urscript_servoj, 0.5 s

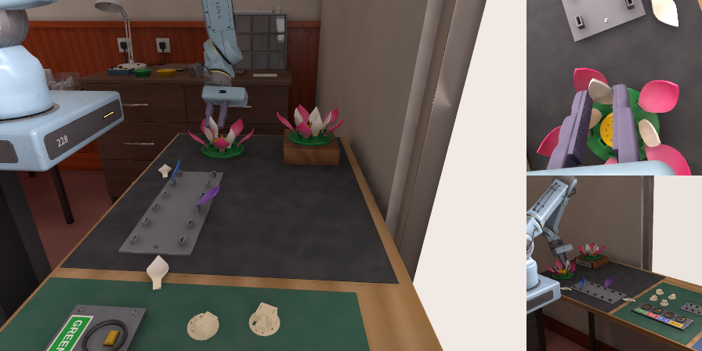R joints -9 58 34 113 -84 84 -19, 428 140 89, -9 -63 -77, -99 14 0, 21. Torso joints 569. Camera 609 -618 324, -6 90 -44, 100 7 0
servoj([-0.1616, 1.0160, 0.5930, 1.9664, -1.4654, 1.4681, -0.3389])
rq_move(181)
set_torso([0.569])

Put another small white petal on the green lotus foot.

servoj([-0.2434, 1.0939, 0.5443, 1.8425, -1.3888, 1.6113, -0.3481])
rq_move(209)
